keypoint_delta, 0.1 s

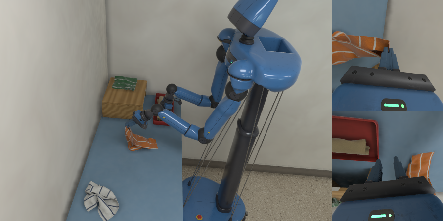R 90 1274 1692, -17 99 0, 23 4 -97, 34. L -140 1178 1436, -78 62 4, -62 -78 3, 2. Base. Camera 2245, 5 59 81, 100 -9 0

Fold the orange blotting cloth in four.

R496505485504502499503501499 L496499485509506525504499524 B500500500
